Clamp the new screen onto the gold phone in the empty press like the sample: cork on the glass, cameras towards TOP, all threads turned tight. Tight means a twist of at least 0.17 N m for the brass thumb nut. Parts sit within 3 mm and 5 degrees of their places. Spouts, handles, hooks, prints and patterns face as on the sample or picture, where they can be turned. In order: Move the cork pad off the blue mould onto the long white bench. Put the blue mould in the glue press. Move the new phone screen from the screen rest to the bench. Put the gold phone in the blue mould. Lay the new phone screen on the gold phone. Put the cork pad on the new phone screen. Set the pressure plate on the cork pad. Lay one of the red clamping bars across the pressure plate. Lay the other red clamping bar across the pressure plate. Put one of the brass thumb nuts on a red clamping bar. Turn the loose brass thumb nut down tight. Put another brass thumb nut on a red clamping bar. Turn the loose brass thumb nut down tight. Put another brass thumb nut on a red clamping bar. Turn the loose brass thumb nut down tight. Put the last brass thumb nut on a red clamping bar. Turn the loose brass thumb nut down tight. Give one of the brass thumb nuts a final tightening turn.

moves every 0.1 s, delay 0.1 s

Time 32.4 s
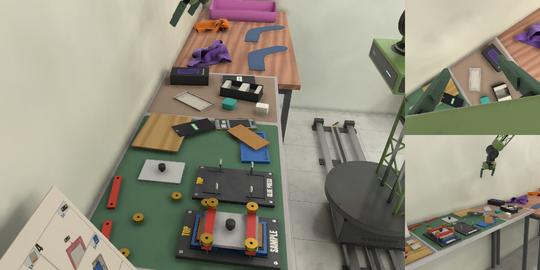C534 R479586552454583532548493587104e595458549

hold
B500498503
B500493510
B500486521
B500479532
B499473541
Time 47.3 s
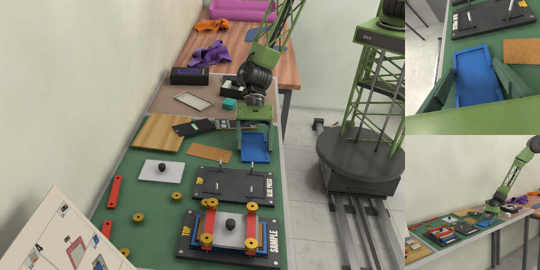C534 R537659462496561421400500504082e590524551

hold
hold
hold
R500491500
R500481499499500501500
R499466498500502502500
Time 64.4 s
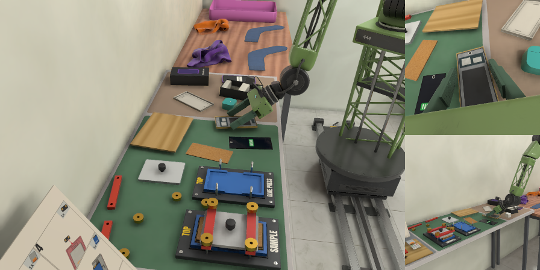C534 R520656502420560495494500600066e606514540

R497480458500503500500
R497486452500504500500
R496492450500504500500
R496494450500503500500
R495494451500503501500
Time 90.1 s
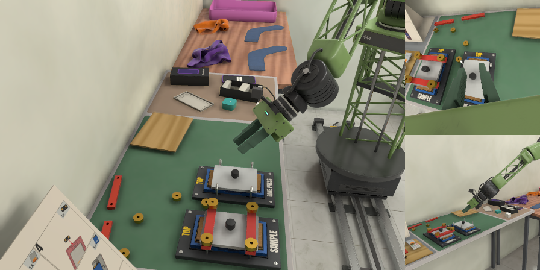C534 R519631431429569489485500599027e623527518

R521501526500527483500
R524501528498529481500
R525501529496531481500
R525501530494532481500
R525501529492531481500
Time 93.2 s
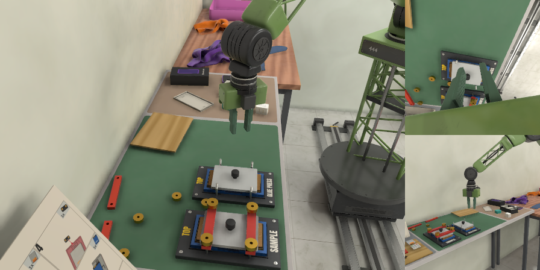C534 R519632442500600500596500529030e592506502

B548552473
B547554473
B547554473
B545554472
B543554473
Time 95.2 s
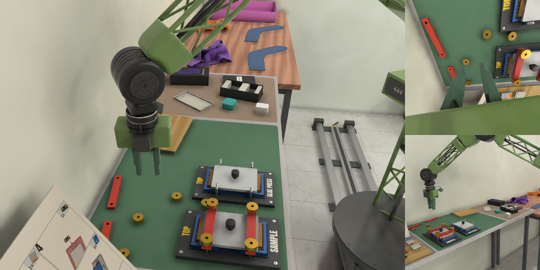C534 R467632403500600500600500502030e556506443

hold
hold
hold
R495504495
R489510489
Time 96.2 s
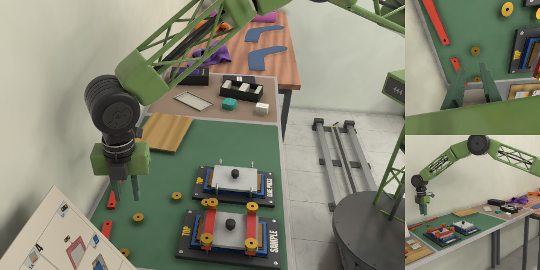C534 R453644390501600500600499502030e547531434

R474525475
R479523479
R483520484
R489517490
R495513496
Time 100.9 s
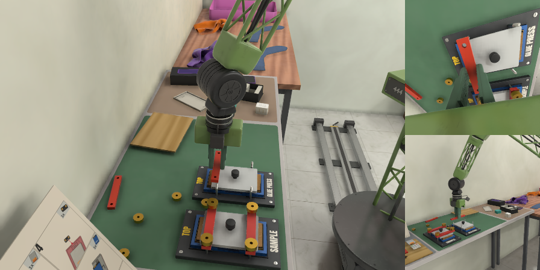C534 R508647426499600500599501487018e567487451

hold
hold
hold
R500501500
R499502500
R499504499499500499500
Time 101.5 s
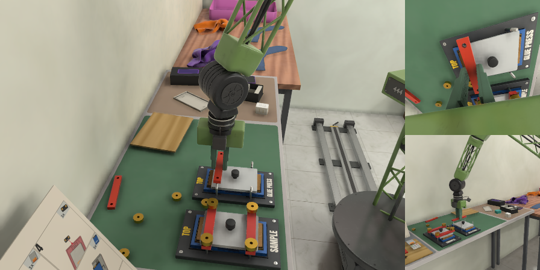C534 R509649427500600500599500487018e566488451

R500505499
R500505500
R500505500
R500505500
R500505500
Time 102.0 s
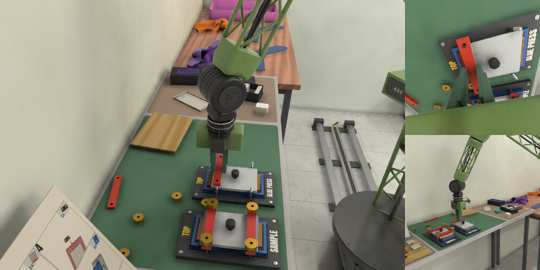C534 R508652427501600499599499487018e565490451

R500505500
R500506500
R500505500
R500505500
R500504500
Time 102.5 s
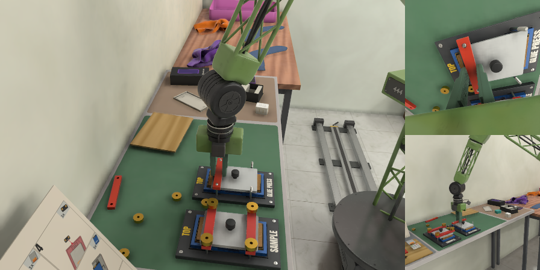C534 R509654427501600500599499487018e563492450

R500503500
hold
hold
R500500500500500500510
R500500500500500500507
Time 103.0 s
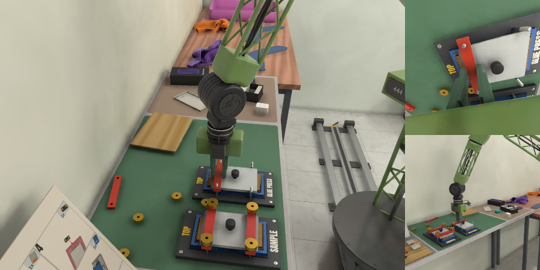C534 R509655427500600500599499487019e563493450

hold
hold
hold
hold
R500492500500501500500
R500484500501504500500
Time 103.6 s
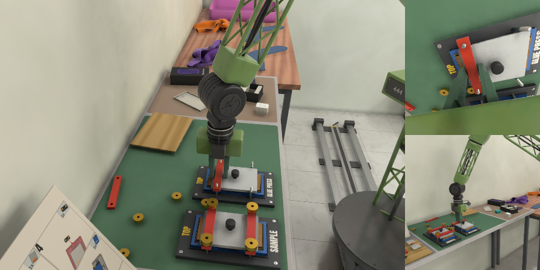C534 R509655427501600500599499487025e563493450

R500481500504513499500
R499485500506522498500
R498491500508527497500
R498495500508531496500
R497499499508533495500
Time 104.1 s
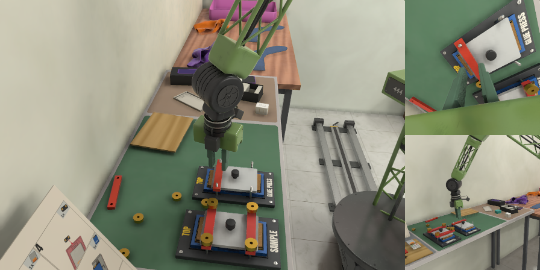C534 R508647427505599509588499453025e566489449

R496501499508534493513
R495502498507534492500
R494502498506534492500
R493501498504534491500
R491501497503534491500
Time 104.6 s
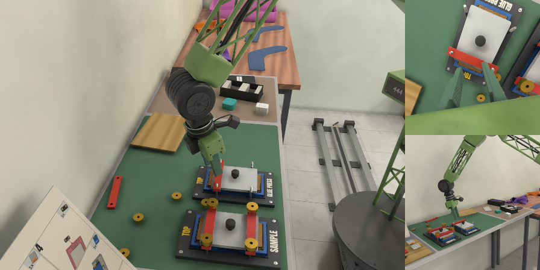C534 R505647426529595510536499407038e558500449

R489502497502534490500
R488501496501534490500
R486502496499534490500
R485501495498534490500
R483501495496534490500
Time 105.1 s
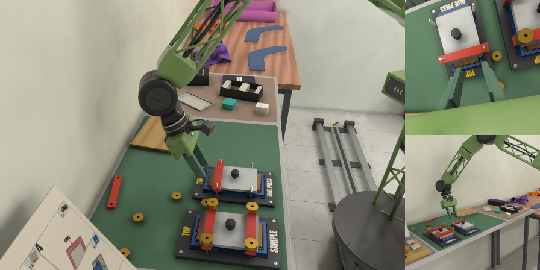C534 R498648424546588487472500404038e548511458

R480501494495534491500
R478502493494534492500
R476502492493534493500
R473501492492534494500
R470501492492535495500
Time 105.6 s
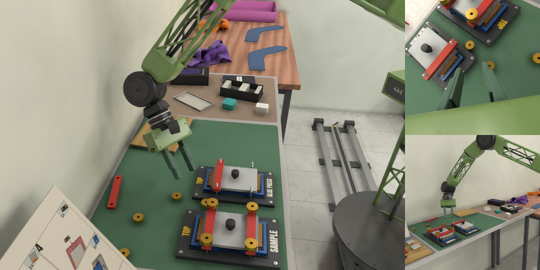C534 R486649420538577449420500440038e541518470

R467502491491535496500
R463501491490534497500
R457502490490534498500
R453502489490535500500
R448502488491533501500
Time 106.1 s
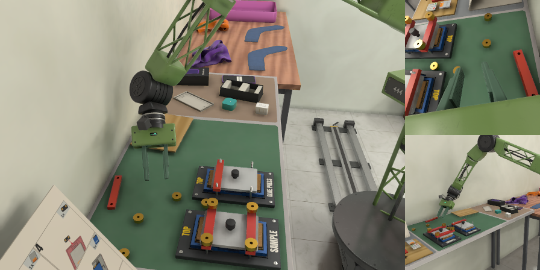C534 R464650414500564423400501501038e538521476

R445503488492528502500
R450506489495519502500
R460508491498509502500
R474508494
R488510496500501501500
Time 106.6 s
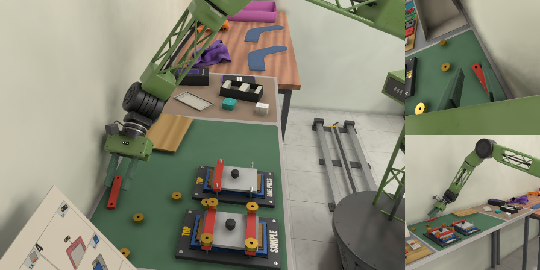C534 R441653409476557422404501530038e534532474

R496506498
hold
hold
hold
R501507500
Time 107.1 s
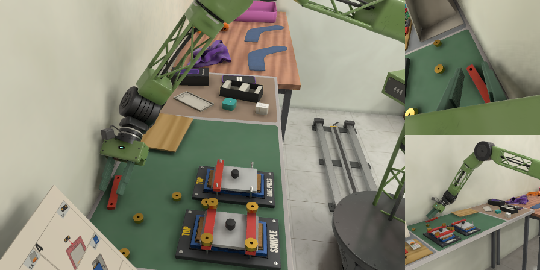C534 R440654409475557422405500530038e533534473

R500514500
R500514500
R500509500
R500505500
R500505500
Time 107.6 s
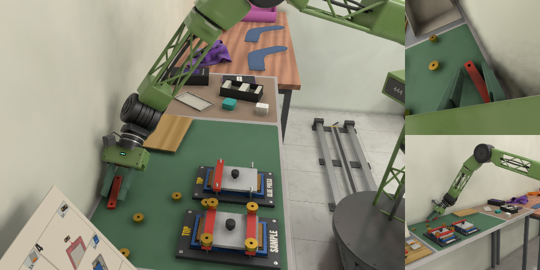C534 R440660409475557422405500530038e532538473

hold
hold
R500500500500500500475
hold
hold
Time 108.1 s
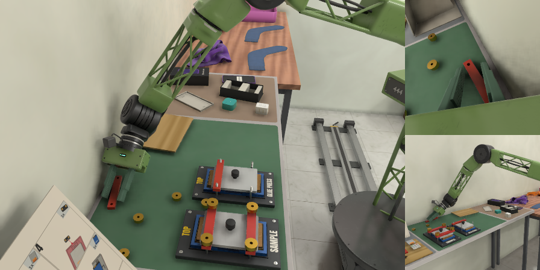C534 R440660409475557422405500530025e532538473

hold
hold
hold
R500501500500500500494
hold
hold
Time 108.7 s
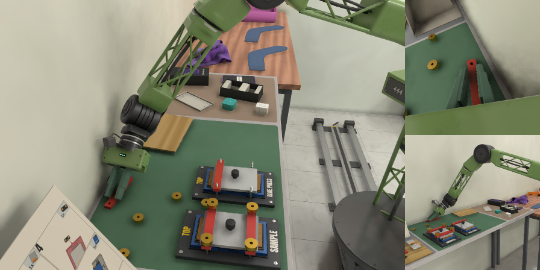C534 R440660409475557422405500530017e532538473

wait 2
R500492500
R502482500
R512468501
R523462501500499500500
R538470502500498500500
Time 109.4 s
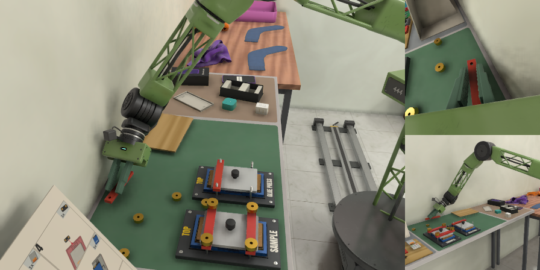C534 R442653409475557422405500530017e534531473

R549484502501497500500
R554493503500496500500
R556496503500496499500
R555499503500496499500
R556499502500496500500
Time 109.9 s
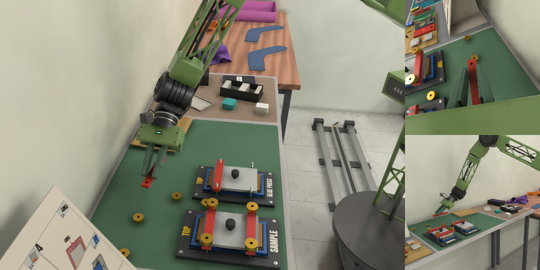C534 R467643410478557421403500526017e544511473

R556499503500496500500
R556499503500496499500
R556499503500496499500
R555499503500496499500
R555499503500496500500
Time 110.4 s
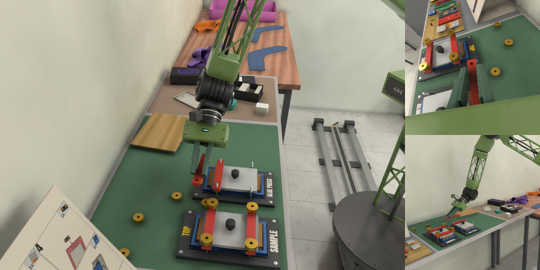C534 R498642412483557419402499520017e551499472

R555499502500496500500
R550501502500496499500
R542503502500497499500
R528507502
R515507501500499500500
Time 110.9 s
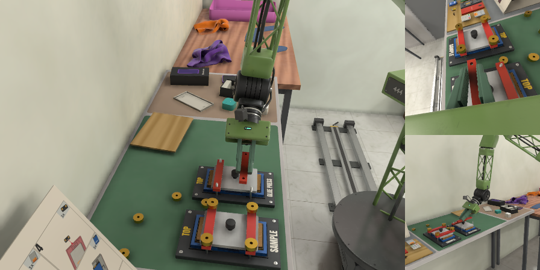C534 R526643413488557419401500514017e556493470

R505506500
hold
hold
hold
R500501500
R499503500
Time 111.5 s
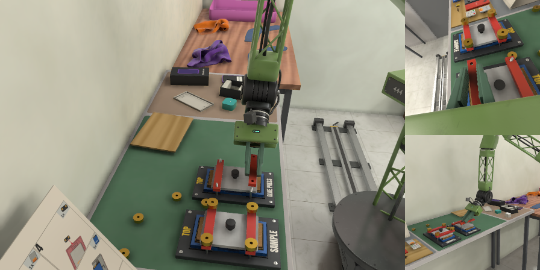C534 R529645413489557419401500513017e555495470

R499505499500499500500
R500505500
R500505500
R500505500
R500505500
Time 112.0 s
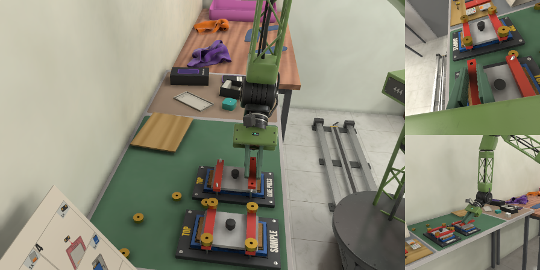C534 R528647413490557418401500513017e553497469

R500505500
R500505500
R500506500
R500505500
R500505500
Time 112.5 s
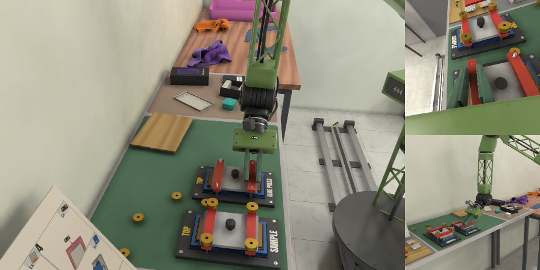C534 R529650413490557418401500512017e552500469

R500504500
hold
hold
R500500500501500501510
R500500500500500500507
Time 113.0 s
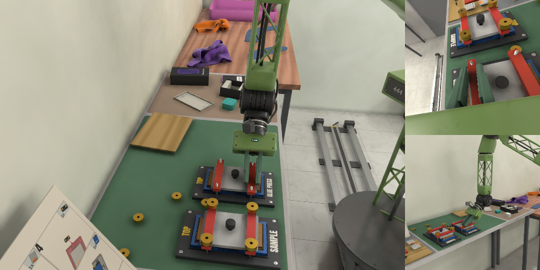C534 R528651413489557419401499513018e551501469

R500500500500500500500
hold
hold
hold
hold
R500491500500500501500
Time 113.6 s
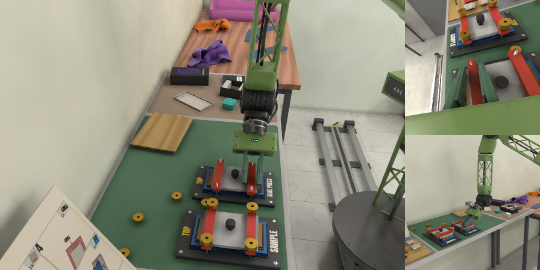C534 R528651413489557419401499513025e551501469

R498482500500498503500
R493475500501490509500
R486476500502481516500
R482485500504475519500
R481497500505472520509
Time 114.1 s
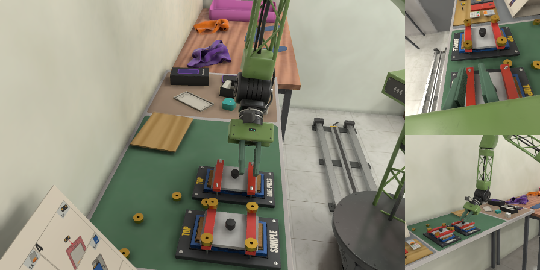C534 R524641413495558418402482493025e556493472

R480504499506471520500
R480505500507471520500
R480505500507471521500
R480505500507471520500
R481505500508471520500
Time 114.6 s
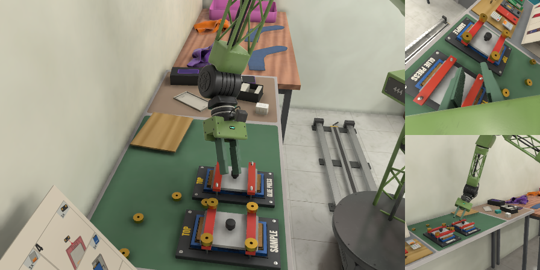C534 R513643413514569429434453441034e554496470

R481505500508471520500
R480505501508471519500
R480505501508471518500
R480504500509470518500
R480504500509470518500
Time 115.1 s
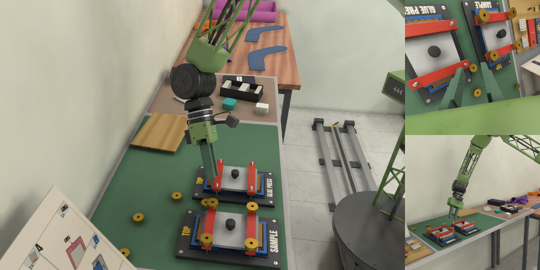C534 R503646414520585451495451413034e555498463

R481505500509470517500
R480505501510470516500
R480505501511469515500
R479505500511469515500
R479505501511469514500
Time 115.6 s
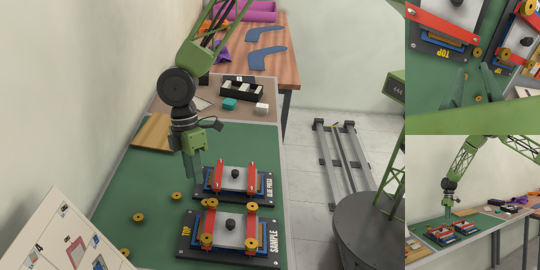C534 R493648414515596475552471420034e555500455

R480506501511469513500
R482511500510472510500
R486517500509477507500
R491518500506486504500
R497514501
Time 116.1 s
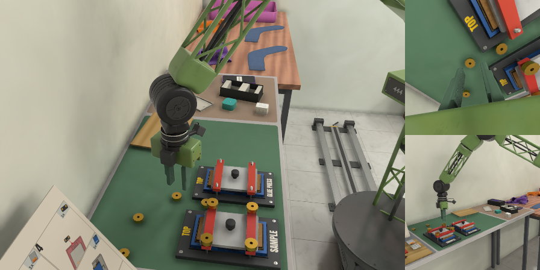C534 R482654414501600499591499459034e555508445

R500507501
R500503500500500500500
hold
hold
R500507500
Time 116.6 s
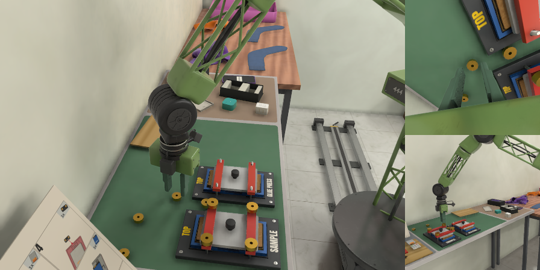C534 R481657414500600500592500461034e554509445

R500514500
R500515500
R500509500
R500505500
R500504500
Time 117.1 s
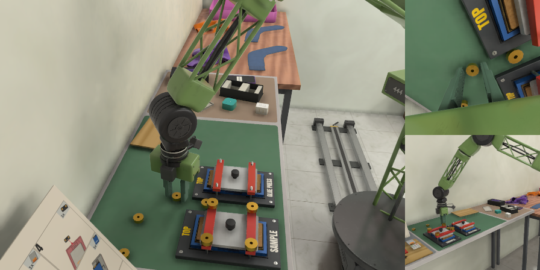C534 R481662414500600500592500461034e552512444

hold
R500500500500500500486
hold
hold
hold
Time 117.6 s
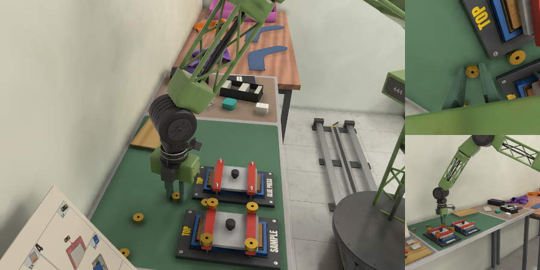C534 R481663414500600500592500461024e552513444

hold
R500500500500500500495
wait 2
R500491500
R501481501500498500500
R505468504500491500500
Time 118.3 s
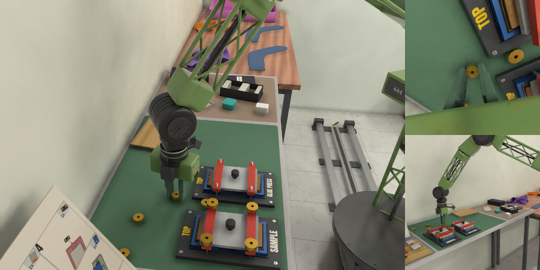C534 R481661414500600500592500462024e552512444

R509462508500482500500
R514471512500473500500
R516486514500467500500
R517496515501464499500
R518497515501463499500
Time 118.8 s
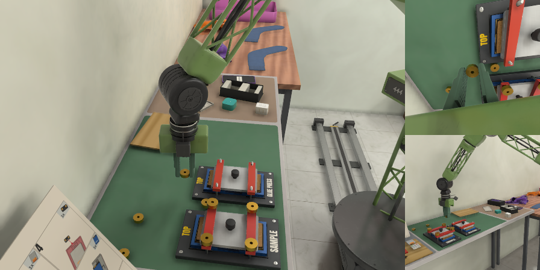C534 R489647421500600500599500513024e560497450

R518498515500463500500
R518498515500464500500
R518498515500464500500
R517498515500464500500
R518498516500463499500
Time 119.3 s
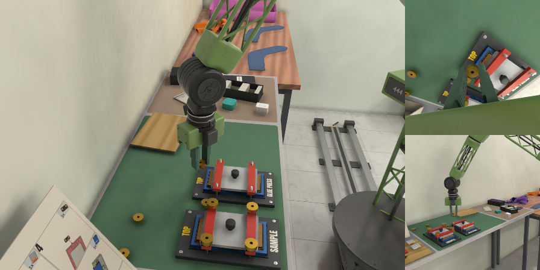C534 R498646429500600500568500573024e563490454

R518498515500463499500
R517498515500464500500
R517498515500464500500
R516500514500467500500
R513503511500473500500
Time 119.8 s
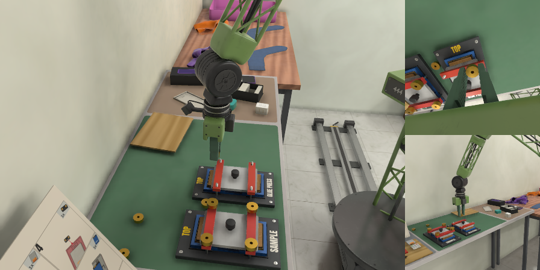C534 R507645437500600500513500599024e566485458

R509505507501482500500
R505507504501490500500
R502505502
hold
R500500500
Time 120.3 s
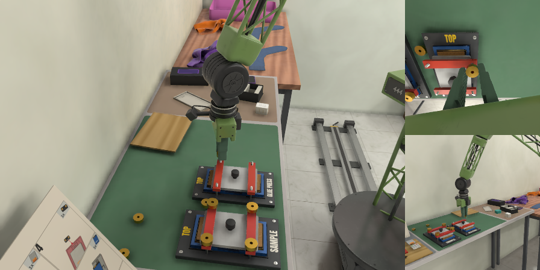C534 R510648439500600501489499599024e566485459

hold
R500501500
R500503500499499500500
R499507500
R499507500
R500505500
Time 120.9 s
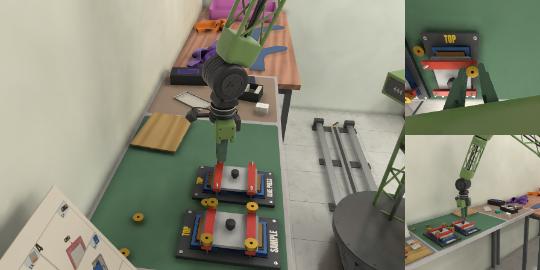C534 R510650439500600500488500599024e565486459

R500503500
R500503500
R500502500
hold
hold
R500500500500517500500
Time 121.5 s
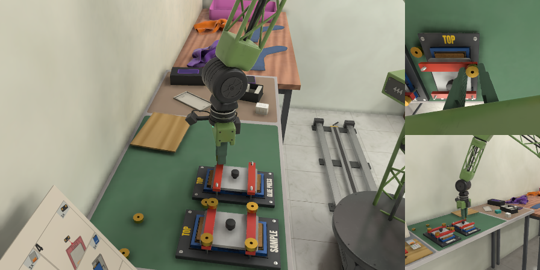C534 R510651439500600500488500599024e564487459

R500500500500535500500
R500500500500541500500
R500500500500540500500
R500500500500540500500
R500500500500541500500
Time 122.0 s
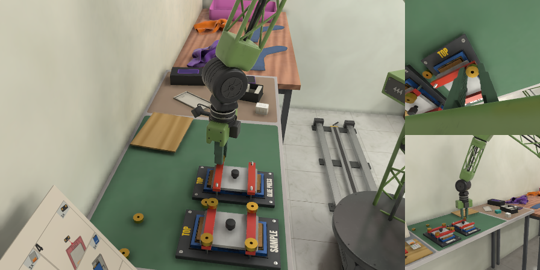C534 R510651439500600500550500587024e564487458

R500500500500541500500
R500500500500540500500
R500500500500540499500
R500500500500541499500
R500500500500541500500
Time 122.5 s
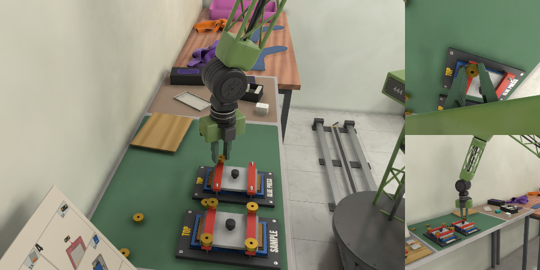C534 R510651439500600500596500528024e564487458

R500500500500541500500
R500500500500541499500
R500500500500541499500
R500500500500540500500
R500500500500540499500
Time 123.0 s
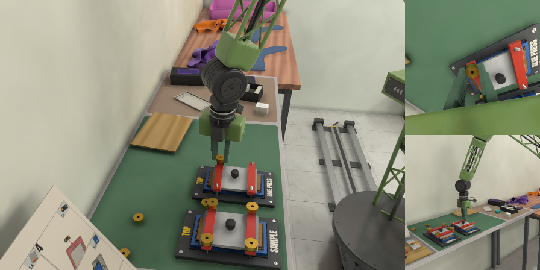C534 R510651439500600500588500452024e564487458

R500500500500541499500
R500500500500541500500
R500500500500541500500
R500500500500541500500
R500500500500540500500
